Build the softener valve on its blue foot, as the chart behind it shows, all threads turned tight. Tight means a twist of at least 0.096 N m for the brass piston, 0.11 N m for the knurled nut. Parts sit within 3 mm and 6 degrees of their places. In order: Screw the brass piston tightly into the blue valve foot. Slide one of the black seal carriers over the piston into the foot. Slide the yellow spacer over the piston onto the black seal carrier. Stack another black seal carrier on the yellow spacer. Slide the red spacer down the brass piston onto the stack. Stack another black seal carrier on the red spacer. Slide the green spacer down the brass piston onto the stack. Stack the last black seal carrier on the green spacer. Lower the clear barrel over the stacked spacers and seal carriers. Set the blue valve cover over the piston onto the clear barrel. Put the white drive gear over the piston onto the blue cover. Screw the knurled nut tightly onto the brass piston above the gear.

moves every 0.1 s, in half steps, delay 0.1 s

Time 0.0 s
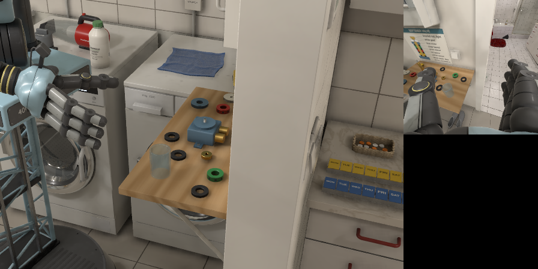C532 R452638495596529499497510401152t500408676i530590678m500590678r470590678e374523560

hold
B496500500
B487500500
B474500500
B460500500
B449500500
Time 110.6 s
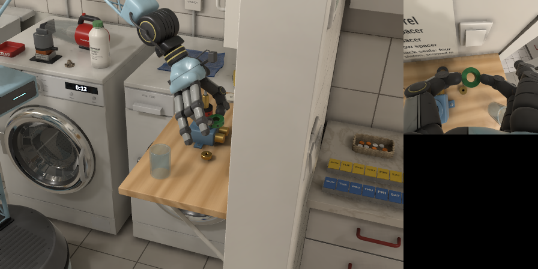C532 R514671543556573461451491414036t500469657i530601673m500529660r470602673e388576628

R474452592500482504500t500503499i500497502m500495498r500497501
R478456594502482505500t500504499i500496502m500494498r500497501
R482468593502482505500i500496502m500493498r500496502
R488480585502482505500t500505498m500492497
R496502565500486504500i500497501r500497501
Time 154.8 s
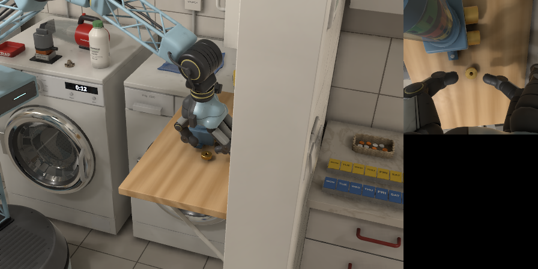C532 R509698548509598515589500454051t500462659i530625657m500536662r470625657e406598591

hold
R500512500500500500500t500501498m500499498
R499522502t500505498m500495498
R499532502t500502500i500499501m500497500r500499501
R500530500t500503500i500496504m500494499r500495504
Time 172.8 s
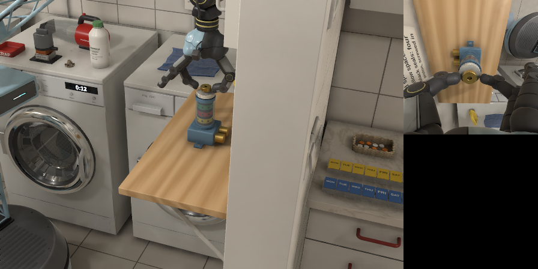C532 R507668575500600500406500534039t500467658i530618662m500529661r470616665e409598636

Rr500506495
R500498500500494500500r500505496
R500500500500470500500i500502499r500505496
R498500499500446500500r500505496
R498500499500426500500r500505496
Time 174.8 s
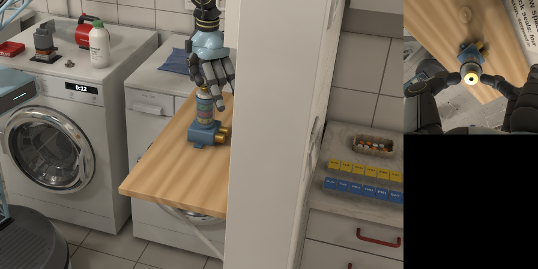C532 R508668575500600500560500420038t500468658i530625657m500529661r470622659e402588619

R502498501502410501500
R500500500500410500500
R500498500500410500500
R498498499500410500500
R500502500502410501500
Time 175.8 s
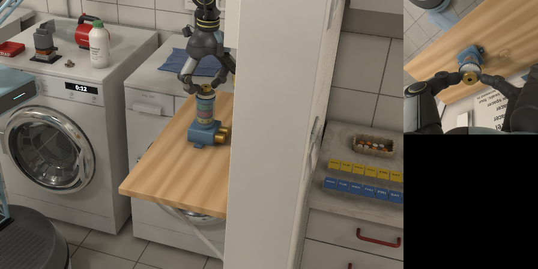C532 R508668576500600500576500565038t500468658i530625657m500529661r470622659e398585607

R500500500500434500500
R499498502500460500500
R500500500500484500500
R500500500
hold
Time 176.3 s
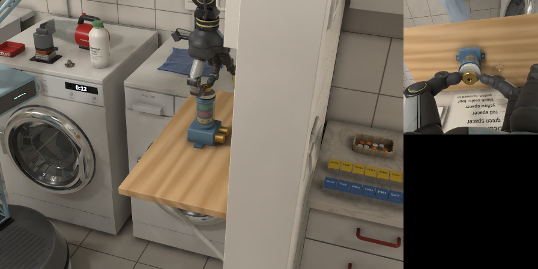C532 R508668576500600500544500590038t500468658i530625657m500529661r470622659e397585605

hold
hold
Rt500503500m500496500r500503497
Rt500505500m500494500
hold
Rt500504500m500494500r500503497
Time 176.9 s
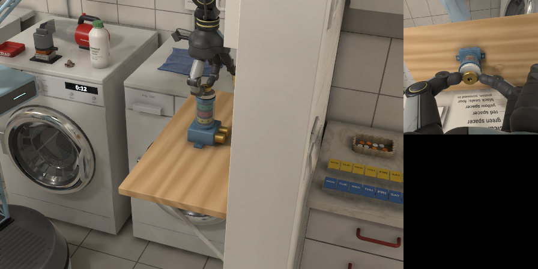C532 R508668575500600500545500589033t500471658i530625657m500526661r470622660e397585604

Rt500498500m500494500
Rm500494500
Rt500501499i500499501m500497498r500503497
Rt500505498i500495504m500494496r500499500
Rt500508497i500493506m500490494r500496503
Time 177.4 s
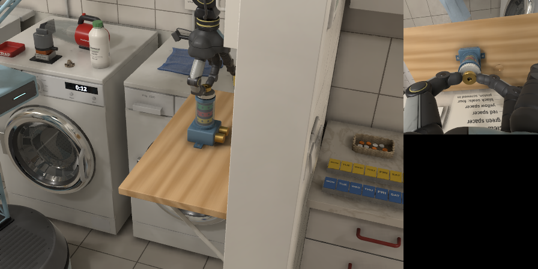C532 R508668576500600500545500589027t500471658i530625657m500521661r470621661e397585605

Ri500493506r500494505
R500500500500512500500t500508497i500492506m500489495r500495504
R500500500500536500500i500492506r500496503
R500500500500560500500i500492506m500488495
R500500500500578500500i500492505r500497502
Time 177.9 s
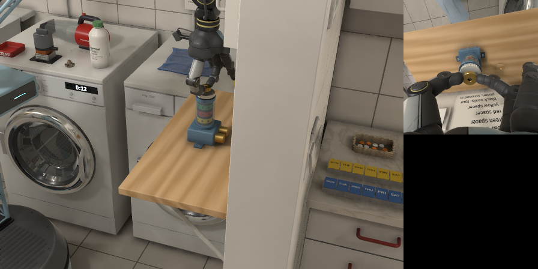C532 R508668575500600500554500584024t500473657i530614666m500520660r470611668e397585605

R500500500500588500500i500492505
R501500498500592500500
R498500499501592498500i500494503r500499500e507502528
R498500499500592500500
R498498499500592500500i500496502r500497501
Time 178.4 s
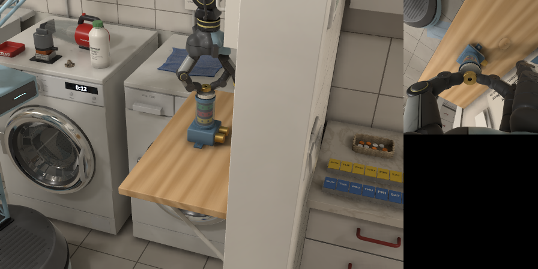C532 R508668575500600500597500523024t500474657i530603672m500521660r470608670e399586610

R499500497500592500500i500496502m500487494r500494503
R498500499498592499500i500496502r500493504
R498500499498592499500r500493504
R497500501500592500500
R496500500500592500500i500498501r500497501
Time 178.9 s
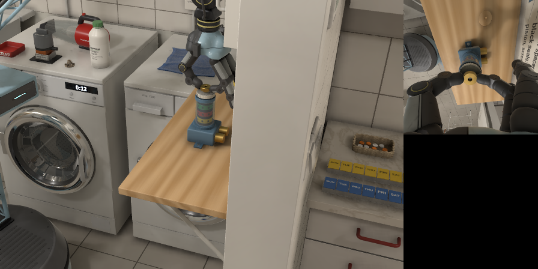C532 R508668575500600500582500443024t500474657i530597675m500521660r470600674e401587616

R497500501500590500500
R497500501500590500500t500506498r500498500e509510528
R497500501500592500500r500498501
R496500503498592499500
R496500503498592499500
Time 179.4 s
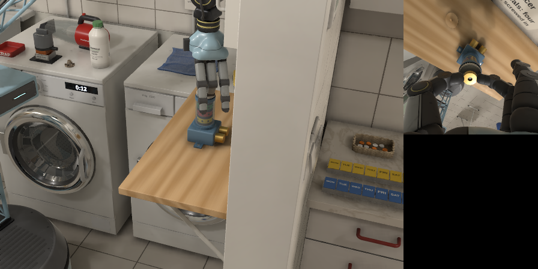C532 R508668574500600500514500401024t500474657i530596676m500521660r470596676e403590622

R496500503500592500500
R496500503500592500500
R496500503500592500500
R496500503498592499500e510514529
R496500503500592500500
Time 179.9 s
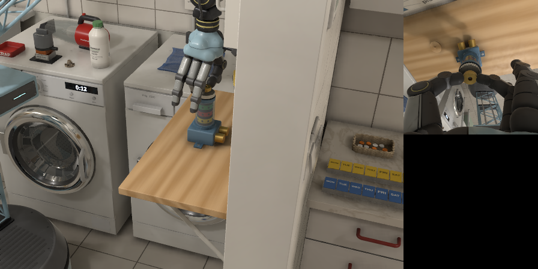C532 R508668574500600500436500423024t500474658i530596676m500521660r470595676e405592627

R497500505500590500500
R498500504500590500500
R498500504498592499500
R498500504500590500500e512520526
R498500504500580500500
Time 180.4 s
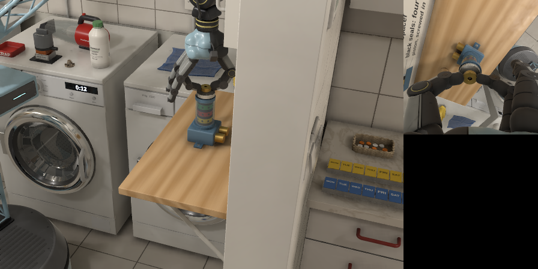C532 R507668574500600500400500494023t500474658i530596676m500521660r470595676e408596633

R500500504499562502500
R498500504499536502500
hold
hold
Rm500489494
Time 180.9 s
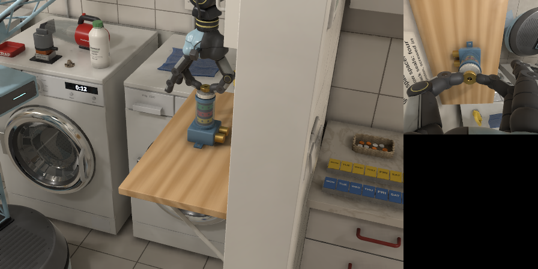C532 R507668574500600500408500540023t500473658i530596676m500520660r470595676e410599637

Rt500503499m500494498
Rt500499500m500499500
Rm500501500
hold
Rt500499500m500501500
Rt500499500m500502500
Rt500495500i500504498m500506499r500504498
Rt500493500i500516491m500507499r500516491
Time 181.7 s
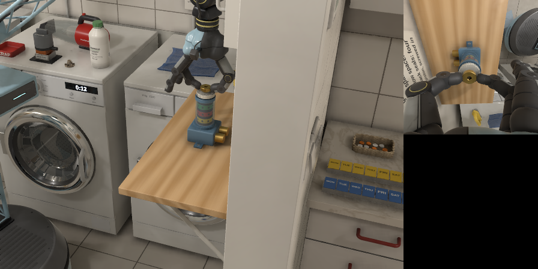C532 R507668575500600500408500539028t500471658i530596676m500522661r470595676e410599637

Rt500495500i500517490r500517491
Rt500499500i500516490r500516490
Rt500502500i500514489r500514490
Rt500503500i500511491r500510492
Ri500508493r500508493
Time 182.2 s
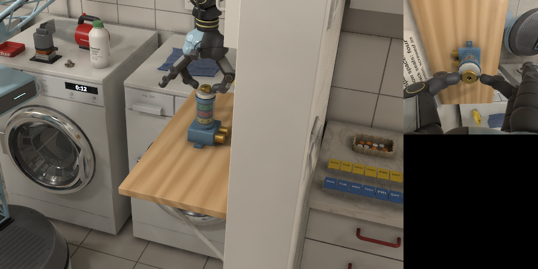C532 R507668575500600500408500539039t500466658i530616664m500529660r470616664e410599637

Rr500504496
Rr500505496
Rr500503497
R500500500500484500500r500504496
R501500498500460500500r500502498
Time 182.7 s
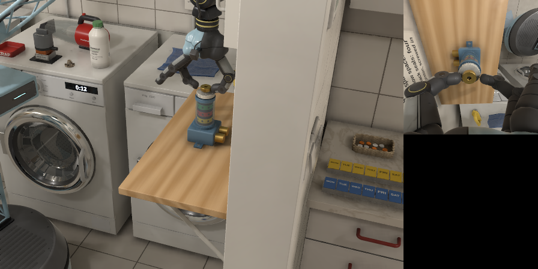C532 R507668575500600500408500539037t500468658i530624657m500529660r470623659e410599637

R499500497500434500500
R499500497500418500500
R500500500500410500500
R500498500502408501500
R501498498502406501500e492488481
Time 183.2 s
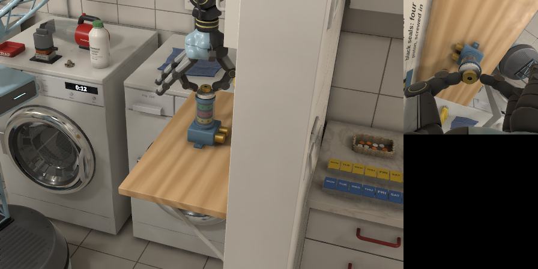C532 R507668575500600499402500482037t500468658i530624657m500529660r470625657e407595633

R501500498501406498500
R500500500501408498500
R498498499500408500500
R501498498500408500500
R502500501500408500500
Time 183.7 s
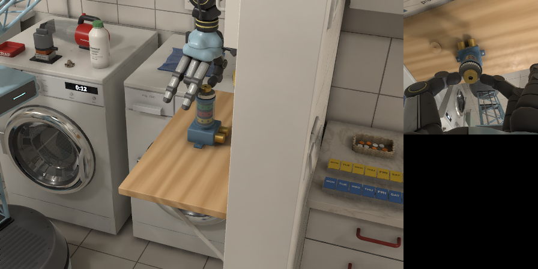C532 R507668575500600500448500415037t500468658i530624657m500529660r470625657e405592627

R500500500500408500500
R499500497500408500500e494492480
R500498500502408501500
R500498500502408501500
R501500498500408500500
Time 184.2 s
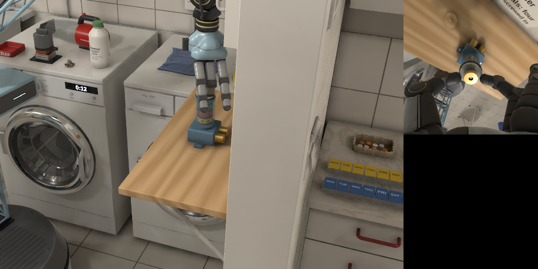C532 R508668575500600500528500404037t500468658i530624657m500529660r470625657e403589621

R500500500500408500500
R501500503500406500500
R500500500500406500500
R498500499500408500500e493494481
R498500499502408501500
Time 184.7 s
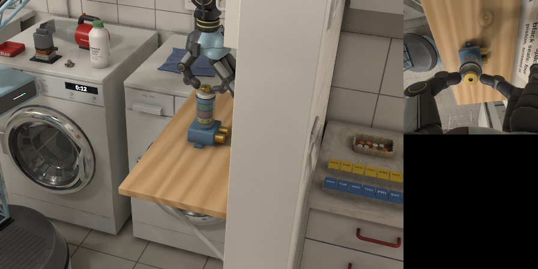C532 R508668575500600500591500458037t500468658i530624657m500529660r470625657e400587615

R499500502502408501500
R501500498500408500500
R500498500500408500500
R499500502500408500500
R500500500500408500500
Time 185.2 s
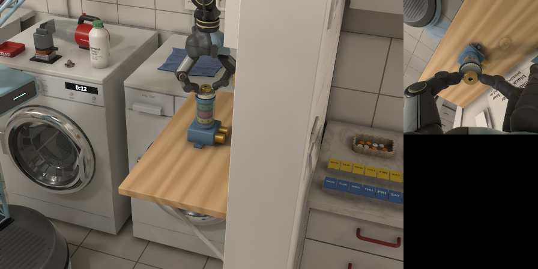C532 R508668575500600500592500538037t500468658i530624657m500529660r470625657e399586609

R500498500500412500500e496498485
R500498500500422500500
R499500502502440501500
R498500499500470500500
R499500497500492500500
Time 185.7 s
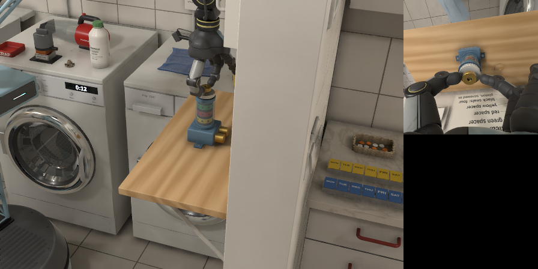C532 R508668576500600500543500590037t500468658i530624657m500529660r470625657e397585604

hold
hold
R500500500t500503500m500497500
Rt500505500m500495500
Rt500505500m500495500
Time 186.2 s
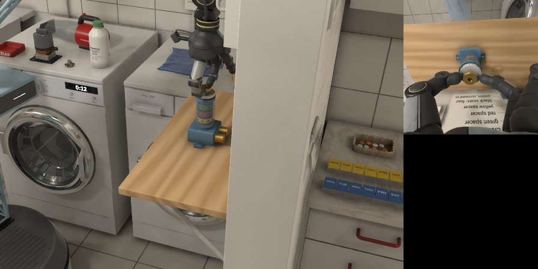C532 R508668575500600500540500592035t500470658i530624657m500528660r470625657e397585604

Rt500504500m500495500
Rt500498500m500495500
Rm500495500
Rt500500499m500499499
Rt500504498i500497503m500495497r500496504
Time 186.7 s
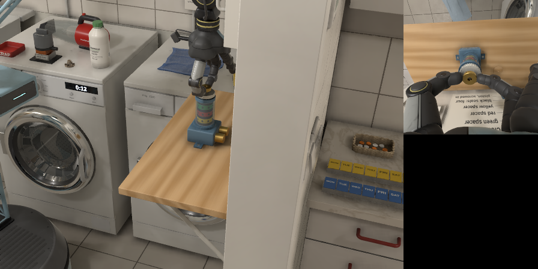C532 R508668576500600500540500592027t500471658i530624657m500521660r470625657e397585604

Rt500507497i500493506m500491495r500493506
Rt500507497i500493506m500490495r500493506
R500498500500510500500t500508497i500492506m500489495r500492506
R500498500500532500500i500492506r500492506
R500498500500558500500i500492506r500492506
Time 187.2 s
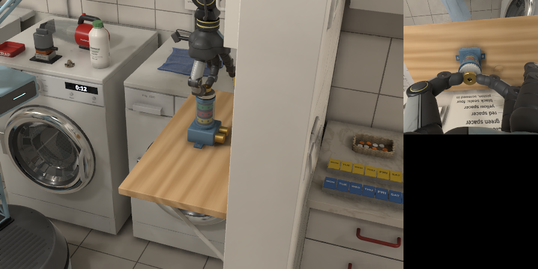C532 R508668575500600500545500589024t500473657i530616664m500520659r470616664e397585604

R498500499500578500500i500492505r500492505
R499500497500588500500i500492505r500492505
R498498499500590500500i500492505r500492505
R498498499500592500500i500492505r500492505
R498500499498592499500e506502529
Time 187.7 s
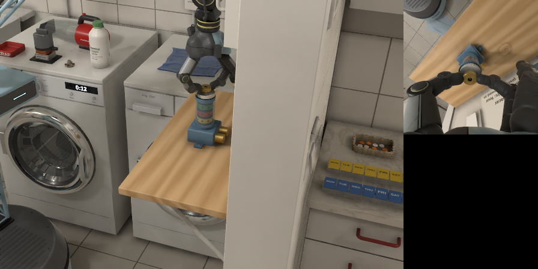C532 R508668575500600500596500529024t500474657i530602673m500521659r470603673e399586609

R498500499498592499500
R497500501500592500500
R496500498500592500500
R496500500500592500500
R496500500500592500500
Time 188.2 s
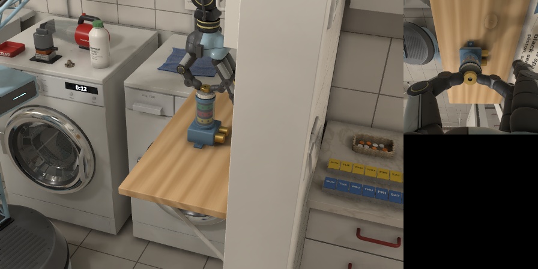C532 R508668575500600500590500457024t500474657i530599675m500521660r470599675e400587614

R496500500500592500500e509506528
R496500500500592500500
R496500503498592499500
R496500500498592499500
R496500503500592500500
